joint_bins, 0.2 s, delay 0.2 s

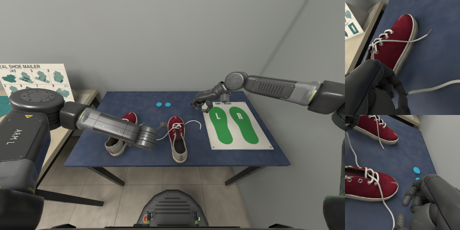R joints 101 46 -108 93 114 -44 -25, 510 -143 159, -8 4 -100, 47 88 -1, 6, tips 18 32 106, 18 62 108, 6 44 74, -10 40 66, -21 39 60. L joints 90 29 -118 122 54 -101 143, 372 170 50, -8 8 -99, -70 -71 0, 0, tips 17 -39 107, 19 -52 109, 7 -44 67, -10 -41 60, -21 -40 54. Torso joints 275. Base. Head 0 46. Camera 100 -1 601, 66 0 -76, 0 -100 0

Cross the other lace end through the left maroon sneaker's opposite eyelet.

128 128 128 128 128 128 128 15 128 128 128 128 128 128 128 128 128 128 128 128 128 128 128 114 124 129 131 117 124 162 0 128 128 128 128 128 128 128 128 128 128 128 128 128 128 128 128 128 128 128 128 128
